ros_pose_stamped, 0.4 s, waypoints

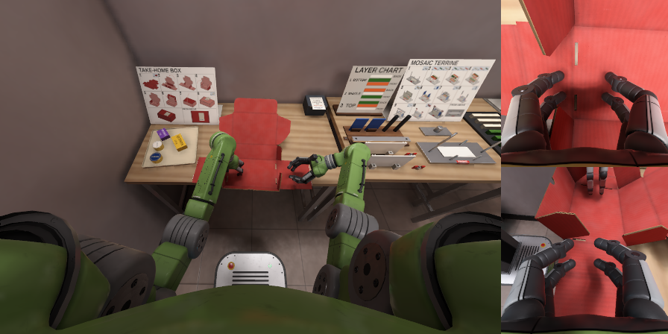R 485 -193 67, 4 79 -61, 99 3 11, 29, tips 18 -23 146, 18 22 147, -18 23 146, -18 -23 146. L 526 96 21, 18 -1 -98, -4 -100 0, 60, tips 18 38 147, 18 -38 147, -18 -38 147, -18 37 147. Base. Head 0 57. Camera 96 -1 721, 54 0 -84, 0 -100 0
right_pose: {position: {x: 0.4853, y: -0.1926, z: 0.0670}, orientation: {x: -0.607, y: -0.660, z: -0.343, w: 0.281}}
right_gripper: {position: 0.0291}
right_thumb: {thumb_x: 0.0183, thumb_y: -0.0226, thumb_z: 0.1465}
right_index: {index_x: 0.0184, index_y: 0.0225, index_z: 0.1466}
right_middle: {middle_x: -0.0184, middle_y: 0.0229, middle_z: 0.1464}
right_ring: {ring_x: -0.0184, ring_y: -0.0229, ring_z: 0.1464}
left_pose: {position: {x: 0.5261, y: 0.0962, z: 0.0215}, orientation: {x: 0.996, y: -0.020, z: 0.089, w: 0.001}}
left_gripper: {position: 0.0597}
left_thumb: {thumb_x: 0.0184, thumb_y: 0.0376, thumb_z: 0.1468}
left_index: {index_x: 0.0184, index_y: -0.0381, index_z: 0.1469}
left_middle: {middle_x: -0.0184, middle_y: -0.0377, middle_z: 0.1467}
left_ring: {ring_x: -0.0184, ring_y: 0.0371, ring_z: 0.1466}
base: {forward: 0.0000, left: 0.0000, turn_left: 0.000}
head: {pan: 0.001, tilt: 1.002}

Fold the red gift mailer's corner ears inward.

right_pose: {position: {x: 0.5615, y: -0.2090, z: 0.0524}, orientation: {x: -0.606, y: -0.654, z: -0.313, w: 0.327}}
right_gripper: {position: 0.0287}
right_thumb: {thumb_x: 0.0184, thumb_y: -0.0222, thumb_z: 0.1465}
right_index: {index_x: 0.0184, index_y: 0.0223, index_z: 0.1465}
right_middle: {middle_x: -0.0184, middle_y: 0.0232, middle_z: 0.1461}
right_ring: {ring_x: -0.0184, ring_y: -0.0228, ring_z: 0.1466}
left_pose: {position: {x: 0.5239, y: 0.0965, z: 0.0065}, orientation: {x: 0.996, y: -0.020, z: 0.085, w: 0.000}}
left_gripper: {position: 0.0602}
left_thumb: {thumb_x: 0.0184, thumb_y: 0.0377, thumb_z: 0.1468}
left_index: {index_x: 0.0184, index_y: -0.0385, index_z: 0.1469}
left_middle: {middle_x: -0.0184, middle_y: -0.0400, middle_z: 0.1483}
left_ring: {ring_x: -0.0184, ring_y: 0.0451, ring_z: 0.1486}
base: {forward: 0.0000, left: 0.0002, turn_left: 0.001}
